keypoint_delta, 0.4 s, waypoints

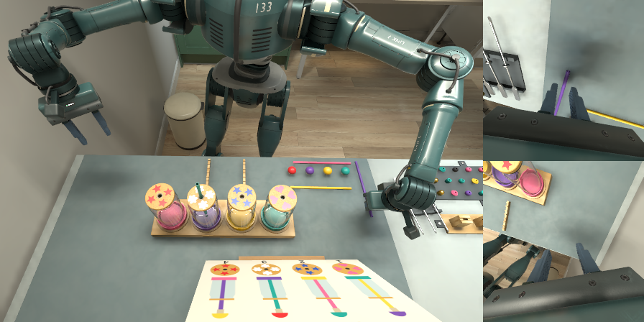R -363 492 386, 10 98 -15, -85 0 -52, 48. L 412 676 277, 12 96 26, -99 12 1, 24. Base. Camera 726, 2 84 53, 100 -2 0

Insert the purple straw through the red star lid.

R500500500501500500501500500 L501518500507498500495500500 B500500500
